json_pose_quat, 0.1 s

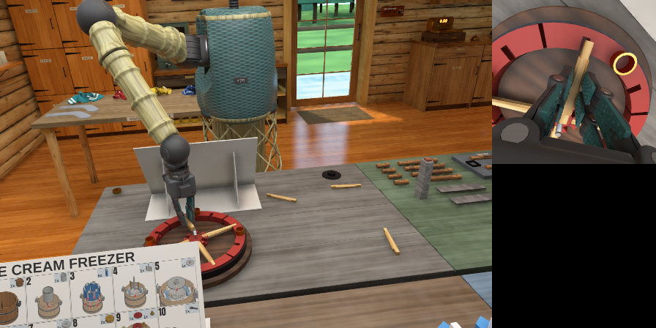R 758 -242 78, 4 2 -100, -39 92 0, 15. Base. Camera 1705 -115 696, -90 7 -43, 10 99 -5
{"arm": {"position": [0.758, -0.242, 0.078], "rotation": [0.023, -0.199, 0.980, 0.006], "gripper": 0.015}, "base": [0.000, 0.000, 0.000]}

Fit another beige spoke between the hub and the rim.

{"arm": {"position": [0.759, -0.243, 0.077], "rotation": [0.027, -0.203, 0.979, 0.008], "gripper": 0.010}}
